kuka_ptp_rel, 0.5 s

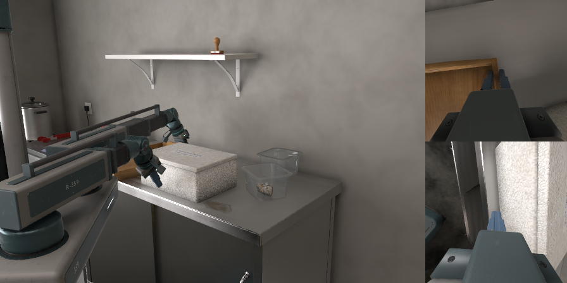R joints -68 18 56 1 -52 -61, 279 408 60, 22 57 -79, 71 46 53, 0. L joints 69 159 153 19 -73 -35, 399 874 32, 40 16 -90, 58 -81 11, 14. Torso joints 660. Camera 423 -972 563, 5 97 -24, 100 -5 -2

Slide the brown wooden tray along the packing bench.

R: GRIP(0.2)
L: PTP_REL {A1 -2.29, A2 -12.3, A3 -12.2, A4 2.29, A5 -3.95, A6 -4.48}
L: GRIP(0.2)
